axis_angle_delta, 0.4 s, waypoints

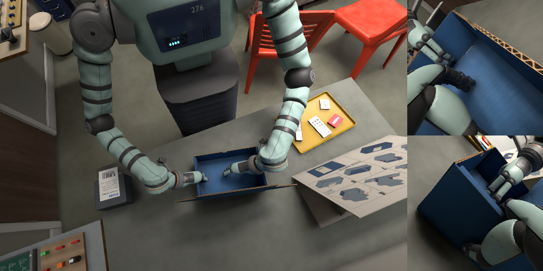R 409 -105 23, 2 8 -100, 12 99 9, 3, tips 12 34 102, 14 49 103, 3 50 103. L 417 50 13, 1 -4 -100, 10 99 -3, 81, tips 11 10 103, 18 -88 105, 2 -89 106. Base. Camera 556 -33 803, -38 -1 -93, 25 96 -11

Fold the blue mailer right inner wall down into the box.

right position: 0.2 0.0 -0.3; rotation: -0.60 0.78 -0.14 0.7; gripper: 0.0; thumb: 0.1 0.2 -0.1; index: 0.1 -0.1 0.0; middle: 0.0 -0.1 0.0
left position: 0.1 0.2 -1.5; rotation: 0.90 0.43 -0.01 1.8; thumb: 0.5 -0.4 0.1; index: 0.0 -0.1 0.0; middle: 0.2 -0.2 0.1
base: 0.0 0.0 0.0
